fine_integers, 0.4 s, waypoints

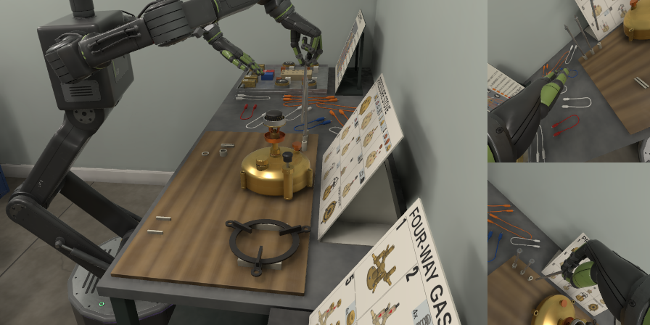R 658 -135 301, 0 0 -100, 100 -3 0, 0, tips 14 39 124, 23 50 125, 6 55 125, -10 42 56, -22 42 51. L 440 141 184, -4 1 -100, -98 20 4, 30, tips 55 -104 74, 27 -144 97, 5 -153 102, -18 -145 97, -40 -123 85. Base. Camera 492 -1297 601, -2 89 -46, 100 -1 -5
65761,-13477,30074,22487,21901,11,0,1429,3909,12388,2342,5037,12531,557,5477,12498,-999,4215,5599,-2197,4196,5088,44017,14147,18447,19714,-24070,-523,2969,5530,-10377,7433,2691,-14365,9667,454,-15327,10228,-1755,-14505,9742,-4008,-12257,8465,0,0,0

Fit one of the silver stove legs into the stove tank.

64899,-22816,33242,22374,21795,-10,0,1471,4556,12188,2289,4669,12362,549,5077,12315,-1045,4164,5660,-2147,4153,5115,44007,14048,18497,19718,-24077,-525,2957,5500,-10421,7436,2688,-14292,9659,404,-15247,10285,-1750,-14503,9746,-4014,-12256,8463,-4,-6,-1
